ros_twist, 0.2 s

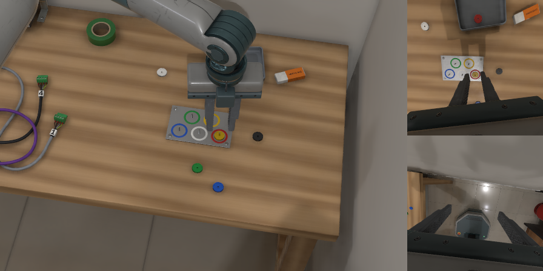R 634 53 295, 0 0 -100, 0 -100 0, 128. L 475 578 45, 0 0 -100, 98 17 0, 30. Camera 516 -110 1152, -5 51 -86, 99 15 3

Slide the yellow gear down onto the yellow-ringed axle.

right_twist: {linear: {x: 0.000, y: 0.000, z: 0.000}, angular: {x: 0.00, y: 0.00, z: 0.00}}
right_gripper: {position: 0.128}
left_twist: {linear: {x: 0.002, y: -0.010, z: -0.013}, angular: {x: 0.00, y: 0.00, z: 0.00}}
left_gripper: {position: 0.030}
